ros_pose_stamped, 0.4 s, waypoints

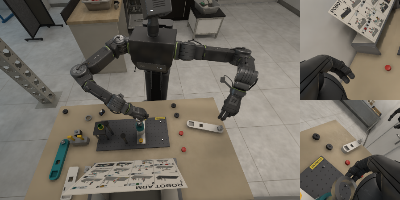R 452 -1 194, -1 0 -100, -26 97 0, 42, tips 13 11 104, 20 65 106, 5 66 105, -8 36 47, -18 35 43. L 403 420 292, -1 0 -100, -96 27 1, 40, tips 13 -13 105, 20 -66 105, 5 -66 105, -9 -33 56, -18 -33 50. Base. Camera 814 158 899, -57 -15 -81, -21 98 -3
right_pose: {position: {x: 0.4525, y: -0.0009, z: 0.1942}, orientation: {x: 0.131, y: -0.991, z: -0.002, w: 0.003}}
right_gripper: {position: 0.0424}
right_thumb: {thumb_x: 0.0126, thumb_y: 0.0106, thumb_z: 0.1044}
right_index: {index_x: 0.0203, index_y: 0.0654, index_z: 0.1055}
right_middle: {middle_x: 0.0049, middle_y: 0.0659, middle_z: 0.1054}
right_ring: {ring_x: -0.0085, ring_y: 0.0362, ring_z: 0.0472}
right_little: {little_x: -0.0183, little_y: 0.0352, little_z: 0.0431}
left_pose: {position: {x: 0.4027, y: 0.4201, z: 0.2924}, orientation: {x: 0.605, y: -0.796, z: -0.002, w: 0.003}}
left_gripper: {position: 0.0404}
left_thumb: {thumb_x: 0.0127, thumb_y: -0.0128, thumb_z: 0.1045}
left_index: {index_x: 0.0198, index_y: -0.0658, index_z: 0.1054}
left_middle: {middle_x: 0.0053, middle_y: -0.0657, middle_z: 0.1053}
left_ring: {ring_x: -0.0087, ring_y: -0.0335, ring_z: 0.0556}
left_little: {little_x: -0.0180, little_y: -0.0326, little_z: 0.0499}
base: {forward: 0.0000, left: 0.0000, turn_left: 0.000}

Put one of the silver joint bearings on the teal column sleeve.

right_pose: {position: {x: 0.4649, y: -0.0059, z: 0.1746}, orientation: {x: 0.130, y: -0.991, z: 0.001, w: 0.000}}
right_gripper: {position: 0.0271}
right_thumb: {thumb_x: 0.0147, thumb_y: 0.0366, thumb_z: 0.0994}
right_index: {index_x: 0.0181, index_y: 0.0534, index_z: 0.1035}
right_middle: {middle_x: 0.0049, middle_y: 0.0539, middle_z: 0.1024}
right_ring: {ring_x: -0.0089, ring_y: 0.0357, ring_z: 0.0467}
right_little: {little_x: -0.0177, little_y: 0.0345, little_z: 0.0428}
left_pose: {position: {x: 0.4026, y: 0.4200, z: 0.2925}, orientation: {x: 0.605, y: -0.796, z: -0.002, w: 0.003}}
left_gripper: {position: 0.0409}
left_thumb: {thumb_x: 0.0127, thumb_y: -0.0125, thumb_z: 0.1045}
left_index: {index_x: 0.0198, index_y: -0.0657, index_z: 0.1054}
left_middle: {middle_x: 0.0054, middle_y: -0.0659, middle_z: 0.1055}
left_ring: {ring_x: -0.0088, ring_y: -0.0334, ring_z: 0.0556}
left_little: {little_x: -0.0173, little_y: -0.0327, little_z: 0.0494}
